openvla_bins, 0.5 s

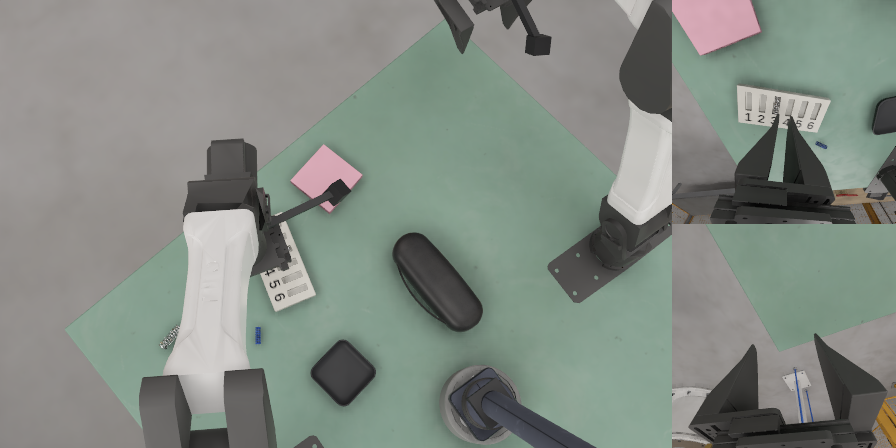R 207 -264 920, -5 26 97, -86 49 -17, 75. L -73 39 903, -1 29 96, 35 90 -27, 13. Camera 929, 1 -28 -96

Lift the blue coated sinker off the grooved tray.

128 128 128 128 128 128 255 107 190 98 132 142 178 130
